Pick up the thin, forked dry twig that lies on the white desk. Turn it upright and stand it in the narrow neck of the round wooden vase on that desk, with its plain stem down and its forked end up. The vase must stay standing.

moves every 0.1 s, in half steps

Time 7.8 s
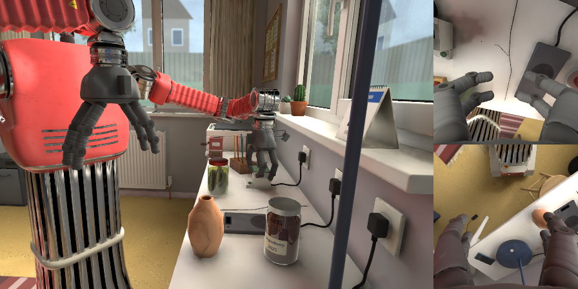C512 R455528360500600500564500577126t518426647i518574647m482574647r482426647e390482313 L538567437500600500525500403045t518535636i518474631m482474631r482526631e512518514

R474500498 L514586481499472498500t500490493i500511500m500511500r500489500
R484498499 L509576489499482498500t500492496i500505500m500505500r500495500
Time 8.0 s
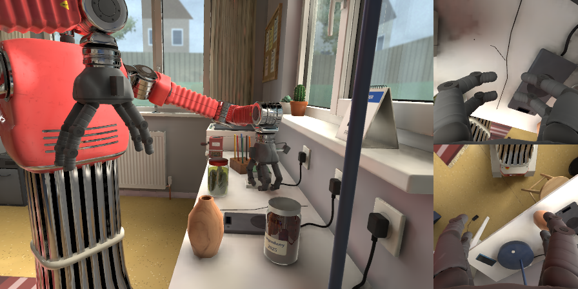C512 R453529359500600500564500577126t518426647i518574647m482574647r482426647e388482312 L539576435500600500534500406033t518529631i518480631m482480631r482520631e512522512

L505556497499488498500t500493499i500505500m500505500r500495500
L502538499499492498500t500495500i500503500m500503500r500497500
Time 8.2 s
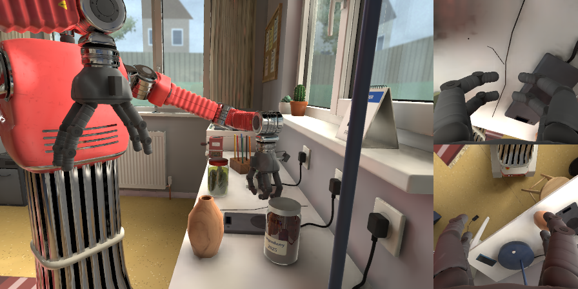C512 R453528359500600500564500577126t518426647i518574647m482574647r482426647e387482311 L540582435500600500538500407027t518525631i518482631m482482631r482518631e511525511

R498498501 L500518500t500494500
L498504501t500494500i500502500m500502500r500498500
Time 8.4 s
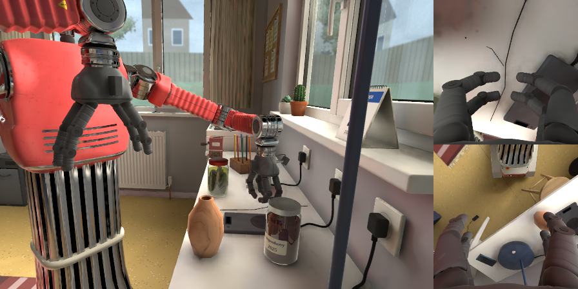C512 R453529359500600500564500577126t518426647i518574647m482574647r482426647e387482311 L540584434500600500538500408022t518522631i518484631m482484631r482516631e510526511

L498496501500500500500t500494500
Lt500495500
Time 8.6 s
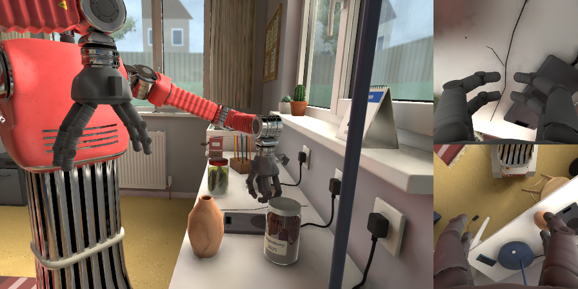C512 R453529359500600500564500577126t518426647i518574647m482574647r482426647e387482311 L540584435500600500538500408018t518518631i518484631m482484631r482516631e510526511

Lt500498499i500503499m500503499r500497499
Lt500495497i500509496m500509496r500491496
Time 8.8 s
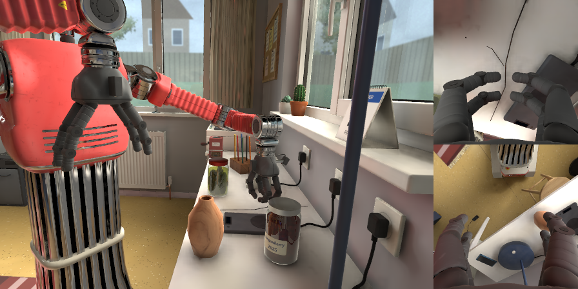C512 R453529359500600500564500577126t518426647i518574647m482574647r482426647e387482311 L540584435500600500538500408015t518517630i518486630m482486630r482515630e510526511

R497494502e498490501 L498494501t500500499i500501500m500501500r500499500
Lt500499501i500498501m500498501r500502501
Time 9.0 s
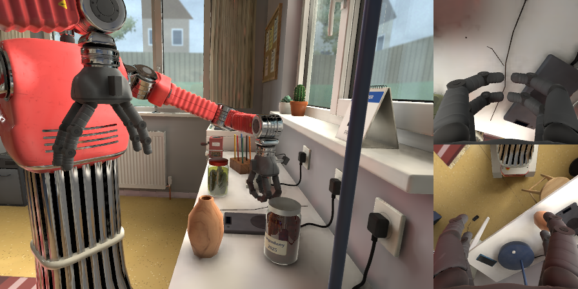C512 R452528359500600500564500577126t518426647i518574647m482574647r482426647e387481311 L540583434500600500538500408010t518515629i518489629m482489629r482511629e510526511

Li500495502m500495502r500505502
L498496501
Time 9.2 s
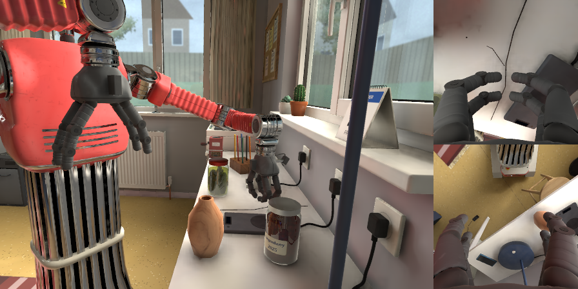C512 R452528359500600500564500577126t518426647i518574647m482574647r482426647e387481311 L540583435500600500538500408014t518515631i518486630m482486630r482514630e510525511

L498496501
hold
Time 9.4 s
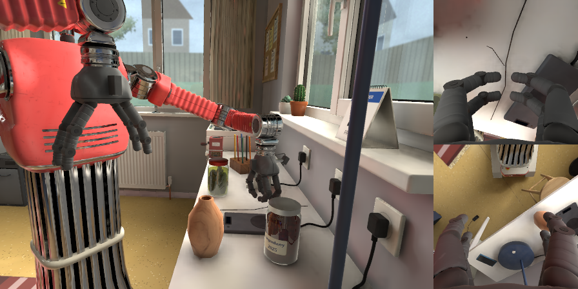C512 R452528359500600500564500577126t518426647i518574647m482574647r482426647e387481311 L540583435500600500538500408014t518515631i518485631m482485631r482515631e510525511

L498500501
L498506501
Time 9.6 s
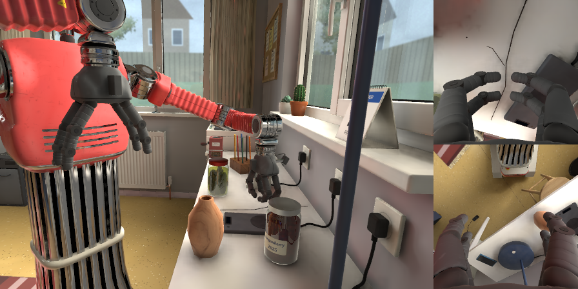C512 R452528359500600500564500577126t518426647i518574647m482574647r482426647e387481311 L540583435500600500538500408014t518515631i518485631m482485631r482515631e510525511

L497516502
L497522502
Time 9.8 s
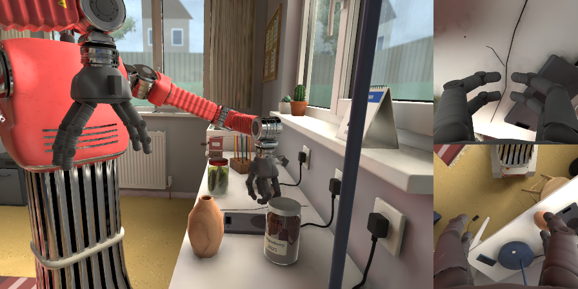C512 R452528359500600500564500577126t518426647i518574647m482574647r482426647e387481311 L540586435500600500538500408014t518515631i518485631m482485631r482515631e510526511

L497526502
L498528504
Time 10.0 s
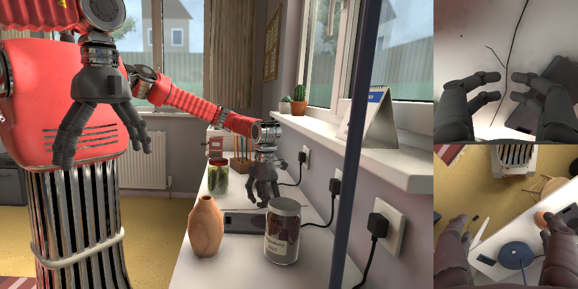C512 R452528359500600500564500577126t518426647i518574647m482574647r482426647e387481311 L539589435500600500538500408014t518515631i518485631m482485631r482515631e510527511

L498524504
L498518501
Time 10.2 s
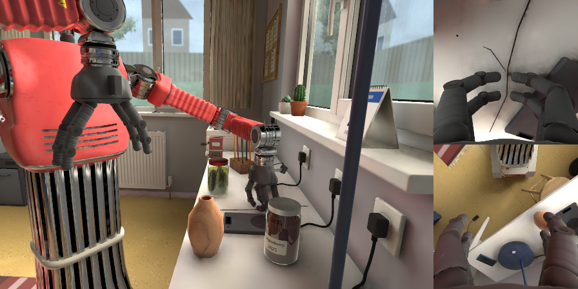C512 R452528359500600500564500577126t518426647i518574647m482574647r482426647e387481311 L539591435500600500538500408014t518515631i518485631m482485631r482515631e509528512

L498510501
L498502501
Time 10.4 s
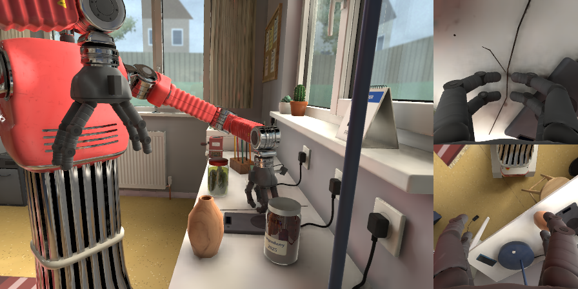C512 R452528359500600500564500577126t518426647i518574647m482574647r482426647e387481311 L539592435500600500538500408014t518515631i518485630m482485630r482515630e509528511

Lt500498500i500502500m500502500r500498500
Lt500494500i500505500m500505500r500495500
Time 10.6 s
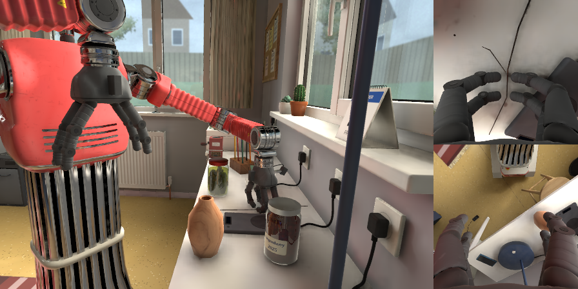C512 R452528359500600500564500577126t518426647i518574647m482574647r482426647e387481311 L539592435500600500538500408013t518514630i518485630m482485630r482515630e509528511

hold
Li500505500m500505500r500495500
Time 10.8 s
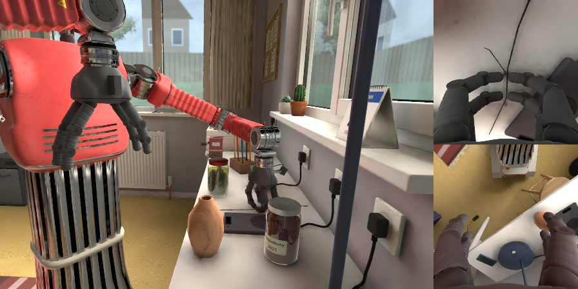C512 R452528359500600500564500577126t518426647i518574647m482574647r482426647e387481311 L539592435500600500538500408005t518510630i518489630m482489630r482511630e509528511

Lt500497500i500505500m500505500r500495500
Lt500497500i500505500r500495500
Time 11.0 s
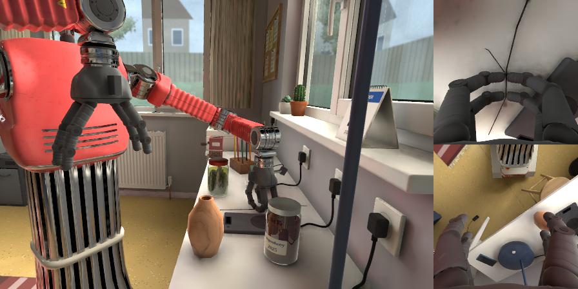C512 R452528359500600500564500577126t518426647i518574647m482574647r482426647e387481311 L539592435500600500538500408001t518508630i518491630m482491630r482509630e509528511

L498500501t500497500i500504500m500504500r500495500
Lt500497500i500500501m500504500r500500501
